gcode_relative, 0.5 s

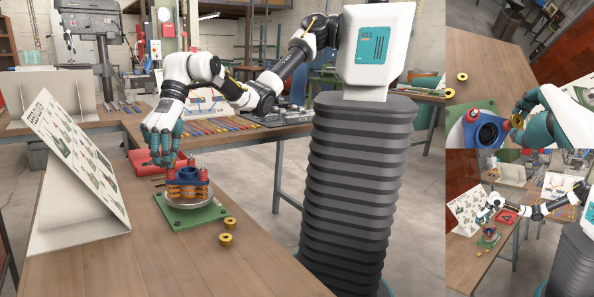R 617 -402 132, 0 0 -100, 100 7 0, 19, tips 13 29 124, 24 63 125, 6 63 125, -10 43 56, -22 42 51. Base. Camera 1135 -44 373, -87 -38 -33, -40 92 1

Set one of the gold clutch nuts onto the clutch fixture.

G91 G1 X-0.2 Y0.3 Z0.2 A-0.1 B0.2 C-15.4 S4.7
M100 (thumb) 1.5 -0.4 0.7
